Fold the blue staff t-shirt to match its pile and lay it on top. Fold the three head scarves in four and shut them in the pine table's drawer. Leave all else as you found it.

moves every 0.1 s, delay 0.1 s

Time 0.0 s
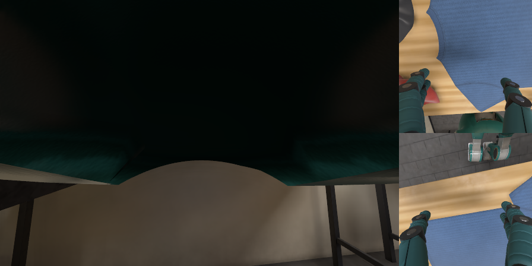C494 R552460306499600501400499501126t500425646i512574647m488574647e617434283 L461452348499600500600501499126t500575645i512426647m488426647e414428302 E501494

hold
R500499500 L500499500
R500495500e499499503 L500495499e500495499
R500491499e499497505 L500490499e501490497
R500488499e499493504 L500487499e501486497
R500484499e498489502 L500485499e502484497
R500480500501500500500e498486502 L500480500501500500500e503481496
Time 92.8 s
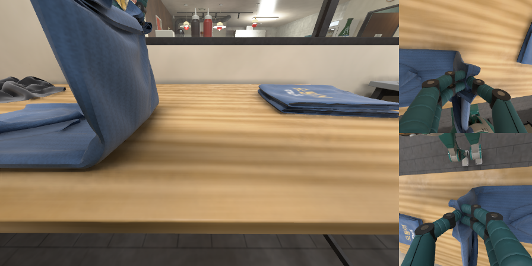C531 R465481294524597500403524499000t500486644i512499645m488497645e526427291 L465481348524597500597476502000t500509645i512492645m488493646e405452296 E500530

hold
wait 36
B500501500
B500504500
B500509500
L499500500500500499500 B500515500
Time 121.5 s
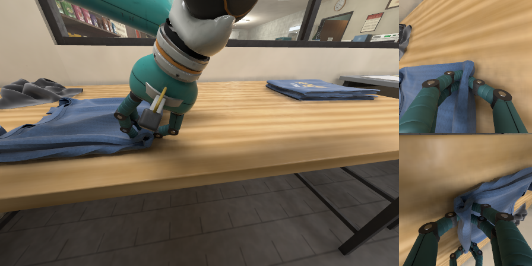C530 R475531309448579532415450485010t500486646i512517648m488510648e575460305 L468531358448573544584551515004t500509644i512490647m488485647e433466305 E500530

Rm500493499
Rt500502499m500492499 Lt500470480
Rt500509497i500491497m500492497
Rt500522489i500481492m500483491
Rt500532481i500473487m500474485
Rt500534478i500471485m500472483
hold
Ri500474487
Rt500532479
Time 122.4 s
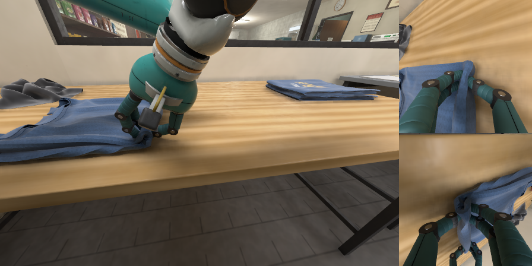C530 R474531309447578533415449484003t500489645i512512646m488508647e575460305 L468531358448573544584551515004t500509644i512490647m488485647e433466305 E500530

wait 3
R500498500500500499500 L500498500500500499500
R500494500500500498500 L499493500501500498500
R499487499500500497500 L499485500501501496500
R499481499500500496500 L499479501501501495500m500528486
R499478500500500495500e491472499 L499475501502500494500t500474485i500525487m500523489
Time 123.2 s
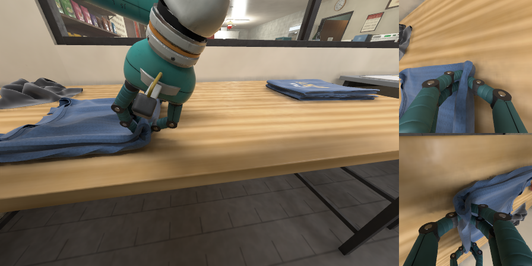C531 R474526309450580533414452484003t500489645i512511646m488508647e574457305 L468527358451575545587548515003t500509644i512490647m488487646e431463305 E500530

R499477500501500494500 L499475500502500492500t500480489i500520490m500518492
R499476500501500494500 L498476500501500491500t500485493i500516493m500514495
R499476500501500494500 L498476501501500491500t500486493i500515493m500513495
R500477500501500494500 L499477500502500492500
R499477500500500494500 L499476500502500492500t500485493
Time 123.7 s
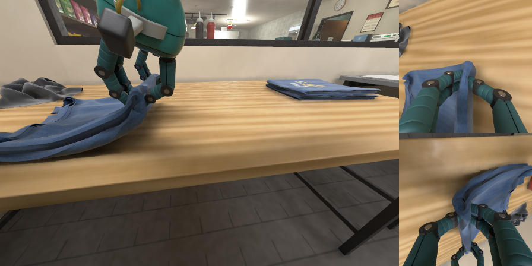C531 R474513309459584534409462484003t500489645i512511646m488508647e569442304 L467513358463580547593533516004t500509645i512490647m488487647e421456303 E500530

R499477500500500494500 L499476500501500491500
R499477500501500494500e491476493 L498477500501500491500
R499477500501500495500 L498477500502500492500
R500477500501500495500 L499477500502500492500
R500477500501500494500 L499478500501500491500
